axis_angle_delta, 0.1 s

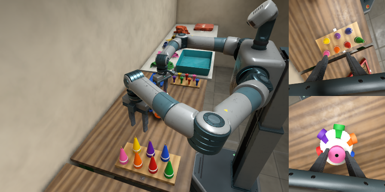R 557 12 190, 0 0 -100, 50 86 0, 54. L 546 462 309, 0 0 -100, -96 26 0, 62. Base. Camera 285 1012 930, 31 -75 -59, -94 -34 -5

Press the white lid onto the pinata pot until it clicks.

right position: -0.1 -0.1 -0.2; gripper: 5.1
left position: 0.0 0.0 0.0
base: 0.0 0.0 0.0
